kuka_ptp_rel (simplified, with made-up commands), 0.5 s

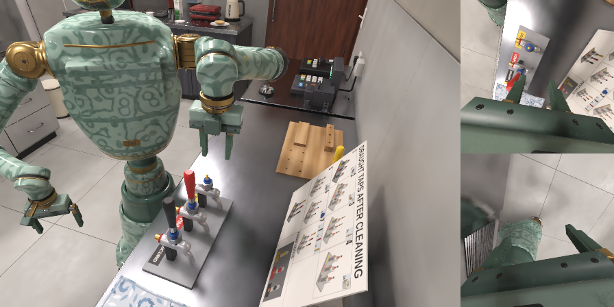R joints 18 46 -45 116 77 -109 84, 327 -250 822, 0 0 -100, 0 -100 0, 110. L joints 100 44 -78 94 144 -132 -105, 490 241 1171, 0 -1 -100, 41 91 -1, 45. Torso joints 391. Base. Camera 987 142 1561, -76 20 -61, 24 97 2

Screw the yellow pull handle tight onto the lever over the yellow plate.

L: PTP_REL {A1 6.84, A2 14.18, A3 -11.68, A4 5.16, A5 -2.68, A6 8.95, A7 45.03}
L: GRIP(42.1)
